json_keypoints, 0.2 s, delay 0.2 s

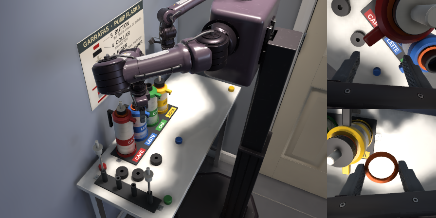R 431 -194 232, 0 0 -100, 22 -97 0, 54. L 367 191 245, 0 0 -100, 74 -68 0, 69. Base. Camera -156 964 1111, 35 -66 -67, -89 -47 0
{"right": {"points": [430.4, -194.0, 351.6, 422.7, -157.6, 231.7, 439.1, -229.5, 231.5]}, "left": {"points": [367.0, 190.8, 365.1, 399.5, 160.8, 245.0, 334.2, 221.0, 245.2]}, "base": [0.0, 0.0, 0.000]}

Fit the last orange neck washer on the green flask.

{"right": {"points": [437.0, -113.8, 402.1, 427.4, -81.2, 282.1, 445.6, -146.5, 282.1]}, "left": {"points": [366.8, 190.8, 365.0, 399.3, 160.9, 244.9, 334.0, 221.0, 245.0]}, "base": [0.1, -0.1, 0.000]}
